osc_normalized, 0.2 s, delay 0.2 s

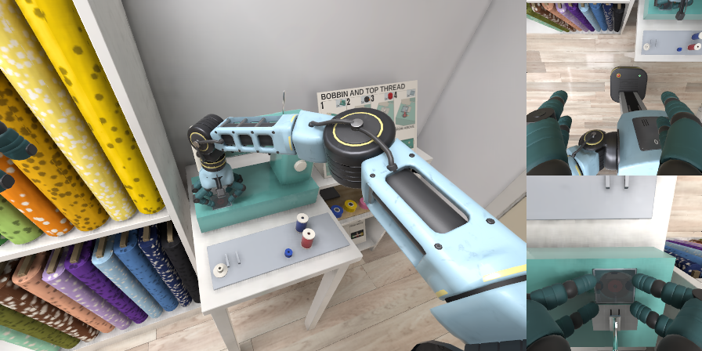R 571 -42 83, 2 0 -100, -1 100 0, 36, tips 19 -26 110, 19 26 110, -19 26 110, -19 -26 110. L 302 174 467, 0 0 -100, 0 -100 0, 112, tips 19 66 131, 19 -66 131, -19 -66 131, -19 66 131. Base. Head -18 42. Camera 133 -25 560, 71 -23 -67, -31 -95 0

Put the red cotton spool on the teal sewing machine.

[0.000, -0.001, 0.002, 0.000, 0.000, 0.000, 0.38, 0.000, 0.000, 0.000, 0.000, 0.000, 0.000, 0.000, 0.000, 0.000, 0.000, 0.000, 0.000, 0.000, 0.000, 0.000, 0.000, 0.000, 0.000, -1.00, 0.000, 0.000, 0.000, 0.000, 0.000, 0.000, 0.000, 0.000, 0.000, 0.000, 0.000, 0.000, 0.000, 0.000, 0.000, 0.000, 0.000]
